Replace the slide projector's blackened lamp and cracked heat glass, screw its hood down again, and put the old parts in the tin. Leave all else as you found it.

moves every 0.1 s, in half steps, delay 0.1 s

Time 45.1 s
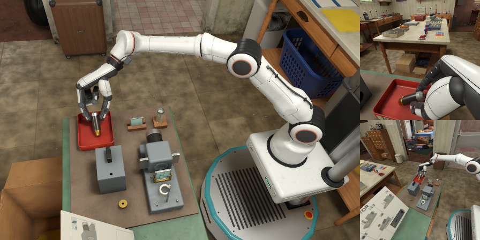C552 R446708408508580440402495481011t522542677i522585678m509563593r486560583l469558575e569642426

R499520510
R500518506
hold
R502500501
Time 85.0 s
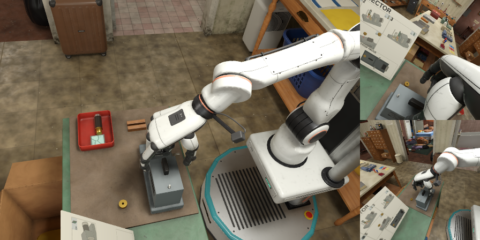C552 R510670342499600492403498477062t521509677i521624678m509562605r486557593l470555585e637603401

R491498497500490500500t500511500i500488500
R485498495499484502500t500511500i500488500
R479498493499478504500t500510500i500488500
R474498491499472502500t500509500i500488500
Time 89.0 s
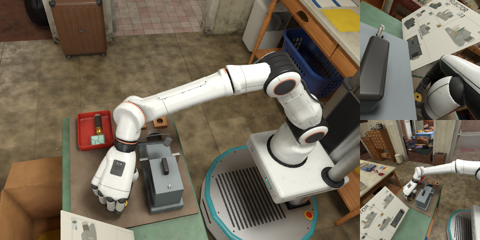C552 R480715331498600493475493403009t521545676i522586678m508562605r486557594l470555584e582625390

R502486501i502489497m500500495r500500496l501501496
R502472501m500500495r500500496l501501496
R500454500r500500496
R501442503m500500496r500501496l500501497
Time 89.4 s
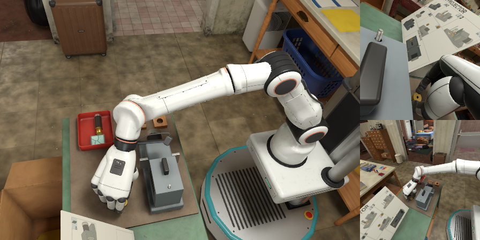C552 R480712330498600493475493404008t521545676i523585678m509562598r486557588l470557579e583624390

R502424501m500500496r499501496l500501497
R502408501
R502400501m500500496r499501497l500501497
R508396501
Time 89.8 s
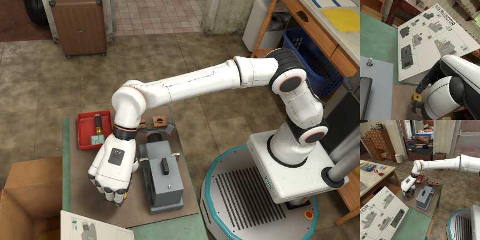C552 R480697331498600493475493404008t521545676i523585678m509562593r486557583l470558575e585622391

R527402501m500501497r500502498l500501498
R551414500
R575438503
R592462502t502511498m500501499r499502499
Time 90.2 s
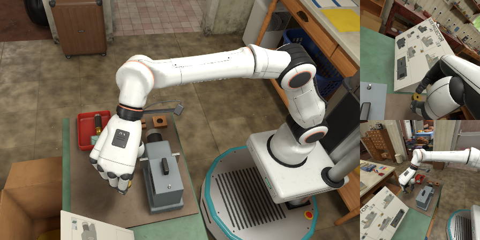C552 R485677331498600493474493404008t521545676i523585678m509563590r486559581l469559573e592617392

R597480502
R590490502
R577498503
R559502501
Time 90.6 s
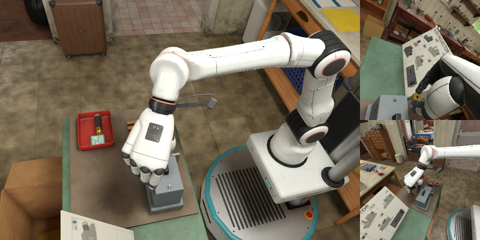C552 R505671331497600493474492404009t522545677i523585678m510564589r485561580l469559572e611608395

R534510501
R516518501
R506514502
hold
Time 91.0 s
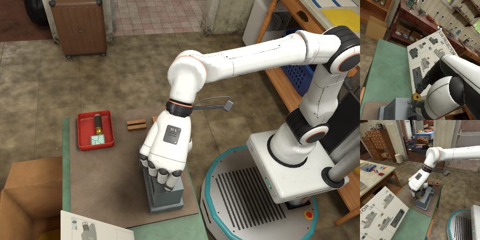C552 R513673331497600493474493404009t522545677i523585678m510564589r485561580l469559572e618605396

hold
hold
R502500501
R503502503501500498500
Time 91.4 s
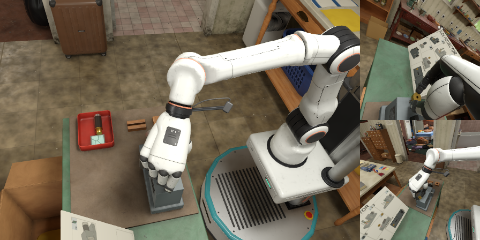C552 R513674331498600493475493404009t522545677i523585678m510564589r485561580l469559572e618605396

R503506503
R501508503
R502508501
R502506501
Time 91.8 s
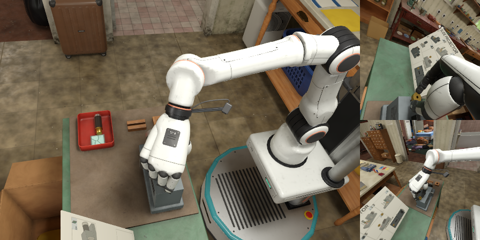C552 R513676331499600494475494404009t522545677i523585678m510564589r485561580l469559572e617606396

R502506501
R501508503
R501508503
R502506501
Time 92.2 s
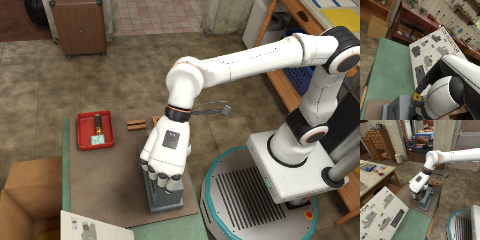C552 R513678331499600494475494403009t522545677i523585678m510564589r485561580l469559572e617606396

R502502501
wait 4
R499500502
hold
hold
R499500502499518502500
R499500504500536500500t502512496
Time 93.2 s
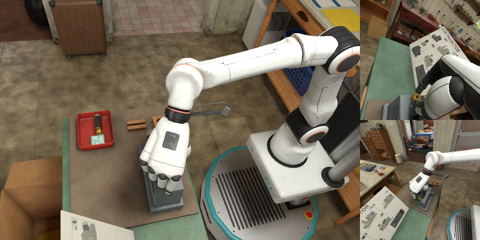C552 R513679331499600494475494403009t522545677i523585678m510564589r485561580l469559572e617606396

R501500504500546500500
R501500504501552503500i501489496
R502500505501556503500t500512497
R501500504501552503500
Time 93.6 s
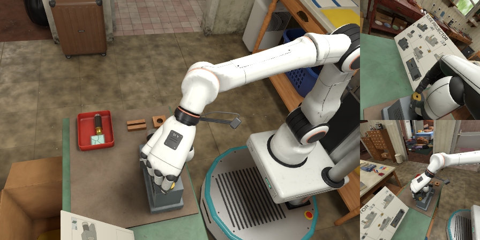C552 R513679331498600494445494416008t523545676i523585678m510564589r485561580l469559572e626604398

R501500504501548503500
R501500504502546501500
R501502504502544501500
R501502504502544501500
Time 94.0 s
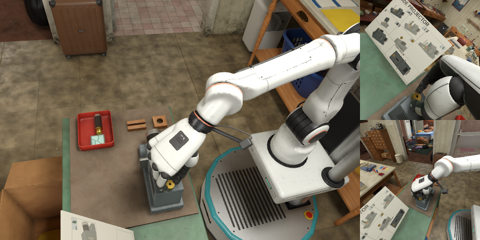C552 R513679332496600496419494442008t523546676i522586678m510564589r485561580l469559572e634603400

R502502505502544501500
R502502505502544501500
R502502507502544501500
R500502506503544499500
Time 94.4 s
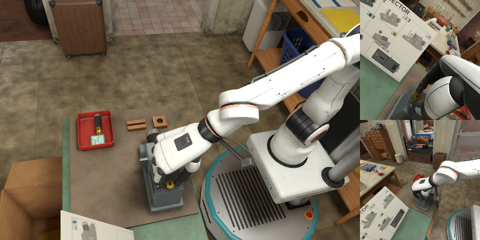C552 R513678332494600497404493472008t524546676i522586678m510564589r485561580l469559572e636603400

R500502506503532499500
Rt498511497i502488497
R502502507503504499500
hold
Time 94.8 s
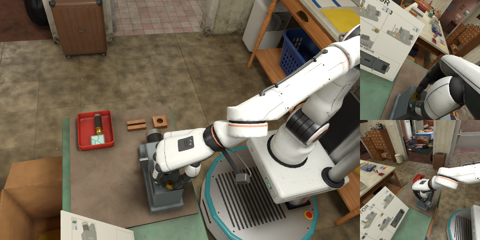C552 R513678332493600498400493494008t524545676i523585678m510564589r485561580l469559572e635603399

hold
R500504506t499505499i500495499
R500506506t500499500i500501500
hold
R502502507t500499500i500502500
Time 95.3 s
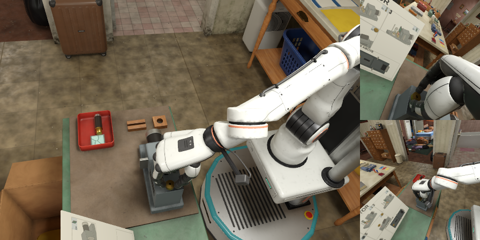C552 R513678332493600499400493495010t524544677i523586678m510564589r485561580l469559572e634603399

R501498503t500498500i500502500
R501496503t500497500i500503500
R502496501t499493500i499508500m500500503r500498505l500499502
R502494501t498495500m500498510l501497508
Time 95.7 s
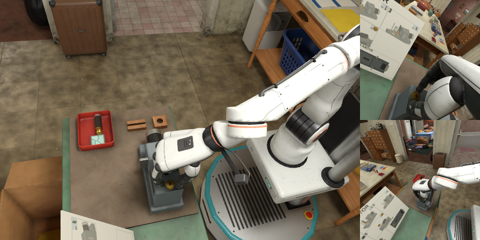C552 R513679332494600499400494495014t524542677i523589678m510564589r485561580l469559572e634603399

Ri499505500m500499507r501496506l500498505
Rm499499509r501498507l501497505
Rt499500500m499500508r500499506l502498504
Rr500501505
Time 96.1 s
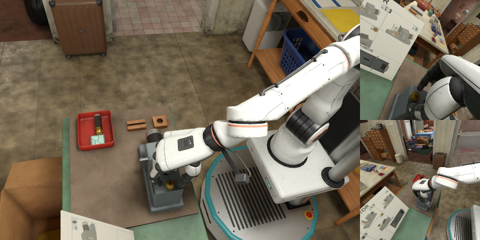C552 R513678332494600499400494495022t522537677i522597678m509562598r486557588l469556579e634603399

Rr500500503l501500502
R489498490m500500502r500500502l500501502
R471498469499498502500
R459500465
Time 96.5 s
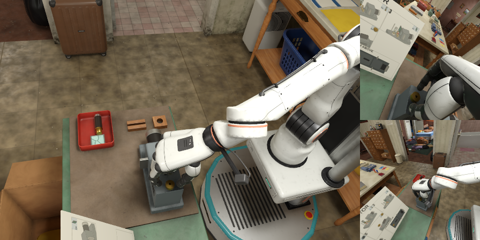C552 R512678331494600499400494495022t521537677i522597678m509562605r486557593l470555583e633603398

R456500481l500500501
R458500507t500506499
R462498529t498508499
R483498543t495507499
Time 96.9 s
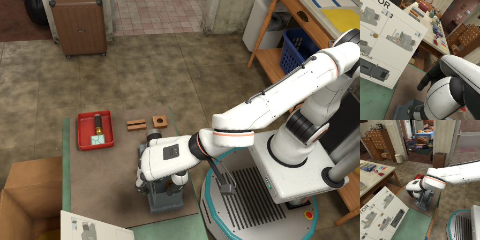C552 R504678326494600500400494494025t525533677i522597678m509562605r486557594l470555584e625604393

R508500549t493503499
R529500538t493498500
R542500519t495494501
R542500495502500501500t497491501
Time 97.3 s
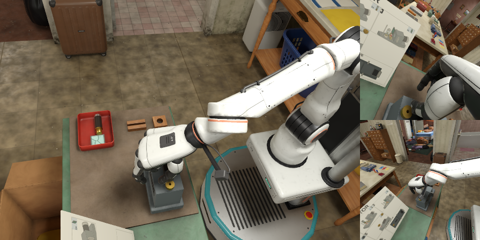C552 R503678334493600499400493494013t521546675i522597678m509562605r486557594l470555585e629603396

R535500478t501489502
R518500466t504490502
R499500460t508494502
R479500468t509500501
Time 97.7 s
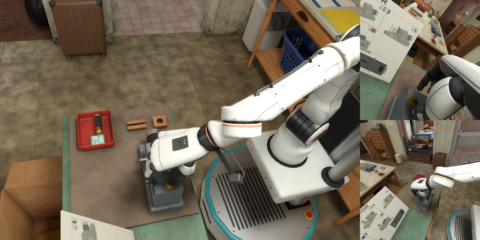C552 R510678331492600500400492494025t513533676i522597678m509562605r486557594l470555585e632603397

R464500481t509505500
R460500505t506509499
R463500527t502510498
R481498542t498509498
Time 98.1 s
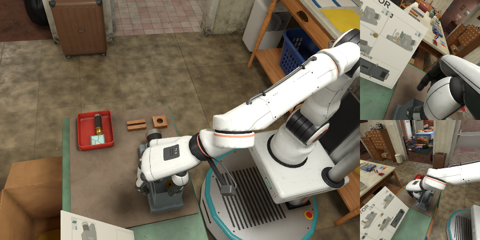C552 R504679326493600500400493494028t526530678i522597678m509562605r486557594l470555585e626604393

R506498549t493506499
R529500538t491500500
R544500519t491495501
R544502496t494490502
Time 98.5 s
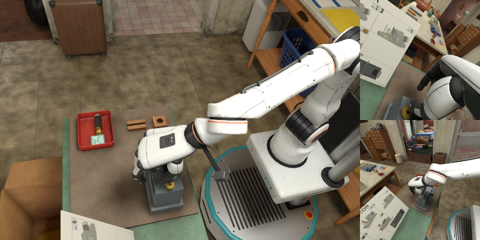C552 R503678334493600500400493494011t524547674i522597678m509562605r486557594l470555585e628603396

R538502477t499487503
R520502467t503486503
R500502458t509489503
R478502467t510497501
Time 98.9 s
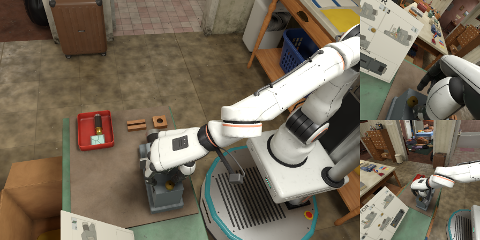C552 R510678331493600500400493494024t513534676i522597678m509562605r486557594l470555585e632603397

R463500483t509504500
R460500505t505508499
R465498528t501510499
R483498543t498510499
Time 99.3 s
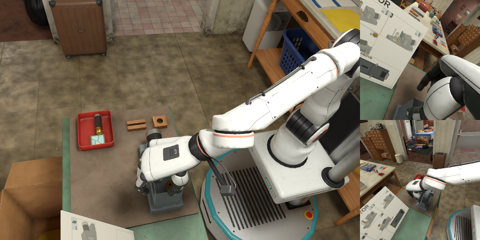C552 R504679326493600500400493494030t526529678i522597678m509562605r486557594l470555585e625604393

R506498549t493507499
R529500540t490500500
R543502521t490494501
R546502497t494490502
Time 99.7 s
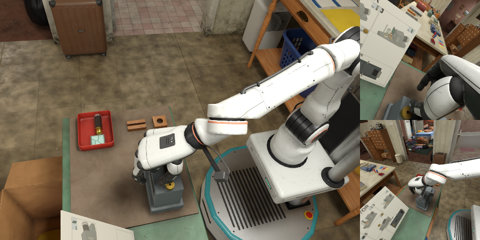C552 R503678334493600500400493494011t524547675i522597678m509562605r486557594l470555585e628603395

R538502477t498488502
R519502464t503488502
R499502460t508492502
R479500469t510498501
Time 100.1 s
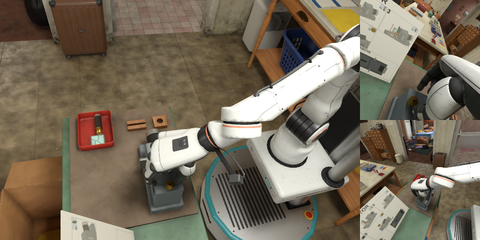C552 R510679331492600500400492494025t513533676i522597678m509562605r486557594l470555585e632603397

R463498483t509504500
R458498505t505508499
R463498527t501510499
R481498542t497510498
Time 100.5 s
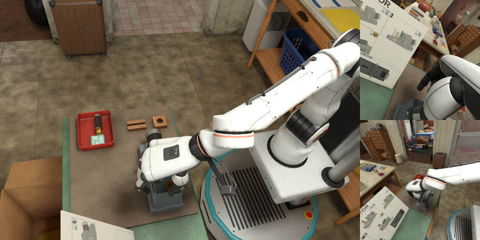C552 R504679326493600500400493494030t526529678i522597678m509562605r486557594l470555585e625604393

R506500549t493508499
R529500540t490501500
R543502521t491495501
R550502496t494491501
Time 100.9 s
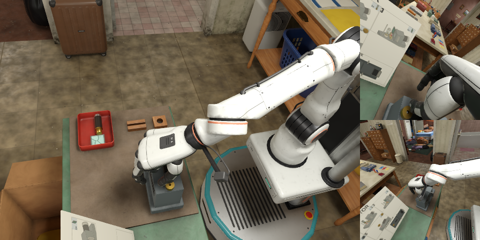C552 R503679334493600500400493494012t524547675i522597678m509562605r486557594l470555585e628603396

R552502478t499488502
R540500476t503488502
R520500486t506493502
Rt503500501
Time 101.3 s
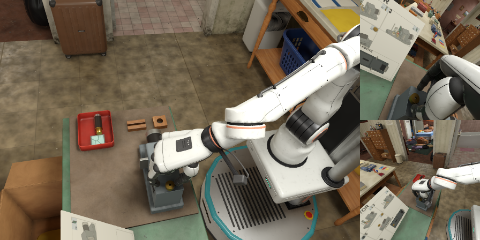C552 R512679332492600500401492494023t518536676i522597678m509562605r486557594l470555585e634603398

R501498503t502503500
hold
hold
R501500503500504500500t501505500i500496500
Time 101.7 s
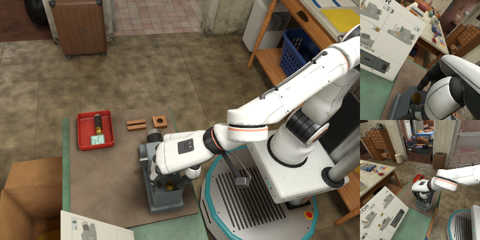C552 R513679331493600500400493494022t520536677i522597678m509562605r486557594l470555585e634603398

R501502504500506500500t501506500i500494500
R501502503500506500500t501505500i500494500
R501500503500506500500t500505500i500494500
R500500500500506500500t500505500i500494500
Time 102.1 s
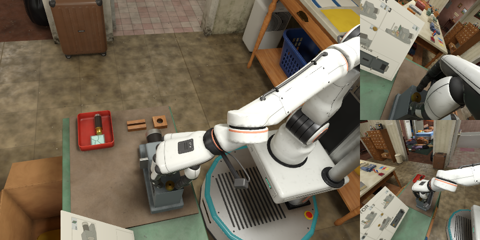C552 R513679331493600500400493497014t521541677i522592679m509562606r486557594l470555585e634603398

R499500502500504500500t500500499i500493500
R499500502500504500500i500493499
R501500503500506500500t501508498i501494498m500500499
R502500501500516500500t501519496i502486495m500500496r500501497l501501497
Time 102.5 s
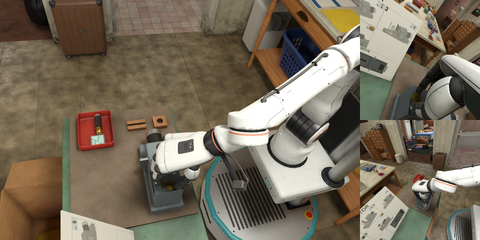C552 R513679331493600500400493501011t521541677i522586679m509562606r486557594l470555585e633603398

R502500501500528500500t503527493i504478492m500499495r500500496l501501496
R502500501501542498500t503528492i504476491m500500495r500500496
R501500503501554498500m500500495r500500496l501501496
R500500500503560499500t505526492m500500496r500500496
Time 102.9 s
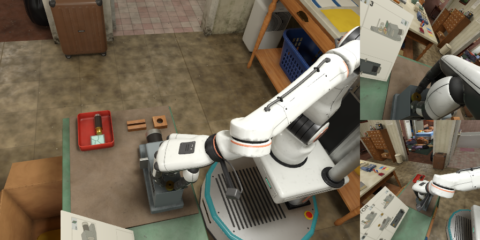C552 R513679331493600501403493521008t520545677i523585678m509562601r486557590l470556581e630603395

R500500500503562499500m500500496r500501496l500501497
R500500500503550499500m500500496r500501496l500501497
R499500502503536499500m500500496r499501496l500501497
R501500503503520499500m500500496r499501496l500501497
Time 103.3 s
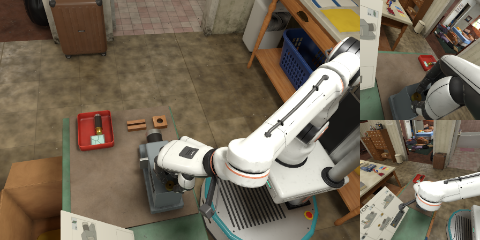C552 R513679331494600503420493559008t519545677i522585678m509562595r486558585l470558577e621606385

Rm500500496l500501497
Rm500501497r500502498l500501498
Rt506523493i503478492m500501497r500502498
Rt505519495i503482494m500501499r500501499
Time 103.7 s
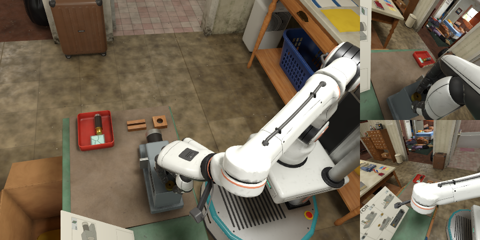C552 R513679331495600505425493566008t519545677i522585678m509563590r486559581l469559573e619607383

R501502503t501506498i501494498m500500501r500499500
Rt500499500i500501500m500499502r500499501l500500501
Rt500499500i500501500m500499501
R501498503t501499500i500501500
Rt501498500i500502500
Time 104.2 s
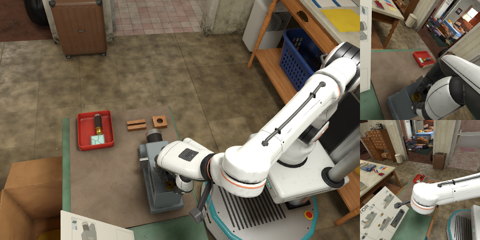C552 R513680331495600505425493566011t518543677i522587679m509563591r486559581l469559573e619607382

R499492502t501495500i499506500m500499502r500499502l501499501
R499482502t502490500i499511500m500499507r500500505l501497504
R501470503t502487500i499515500m500499506r500499505l502496505
R503458503499498502500t502485500i500516500l501498506
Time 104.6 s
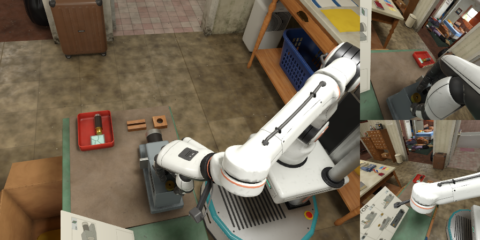C552 R513678331495600505425493566020t520537677i522594679m509562594r486558583l469558575e619607382

R502448505499494502500t501488500i500513500m499500503r500500503l500500505
R502446513499488504500t500493500m499500508r500500503l500501504
R500450519498484506500r500500503l500500503
R502454524497478509500r500500503
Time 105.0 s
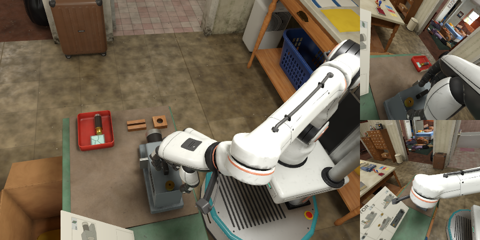C552 R513668332493600504422492562044t521521677i521611679m509561601r486558589l469556582e621606385

R503458528498472512500r500500503l501499502
R502458532497470514500r500500503
R502460532497470514500r500499502
R502460532497468516500
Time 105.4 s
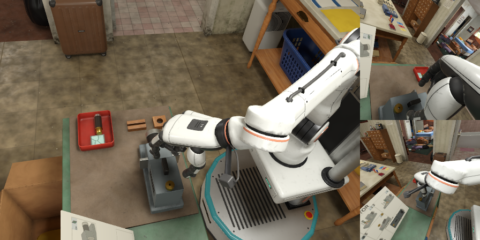C552 R512659338485599501412486546045t521520677i521612679m508561605r486558592l470555585e631603395

R501460534497468516500
R501460534497468516500
R502464530495470513500
R501468528496476511500
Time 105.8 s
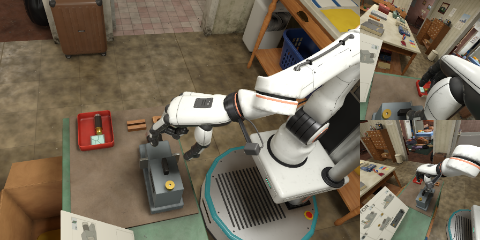C552 R512651344475597495406477524045t521520677i521612679m508561605r486557593l470555585e644603405

R500472523497480509500
R501480515497486508500
R501488511498492506500
R500494506
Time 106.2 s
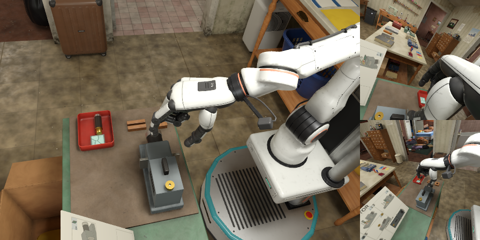C552 R512645348471595489405471509045t521520677i521612679m508561605r486557593l470555585e652604409

hold
R499498502500500500500
hold
hold
